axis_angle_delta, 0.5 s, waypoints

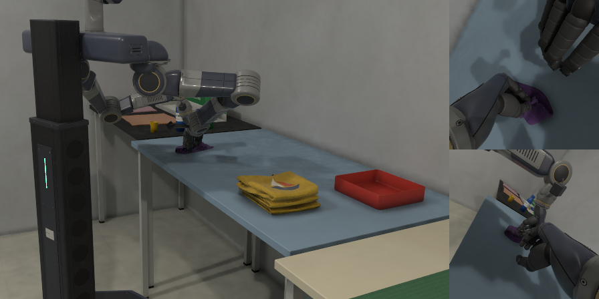R 448 -37 55, 28 32 -91, 60 67 42, 20, tips 15 30 125, 21 64 125, 4 65 125, -13 65 122, -28 67 109. L 533 56 19, -24 25 -94, -64 68 35, 1, tips 15 -35 126, 21 -50 126, 3 -52 126, -13 -47 121, -28 -49 110. Base. Camera -1016 -1417 564, 75 61 -25, 64 -77 2

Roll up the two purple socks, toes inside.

right position: 0.0 0.0 0.0; gripper: 2.0; thumb: 0.0 0.0 0.0; index: 0.0 0.0 0.0; middle: 0.0 0.0 0.0; ring: 0.0 0.0 -0.1; little: 0.0 0.0 0.0
left position: 0.7 -0.3 -0.1; rotation: -0.71 -0.70 -0.08 0.4; gripper: 0.0; thumb: 0.1 -1.8 -0.6; index: -0.1 1.0 -0.3; middle: 0.1 0.4 -0.2; ring: 0.0 0.0 0.0; little: 0.0 -0.1 0.0
base: 0.0 0.0 0.0
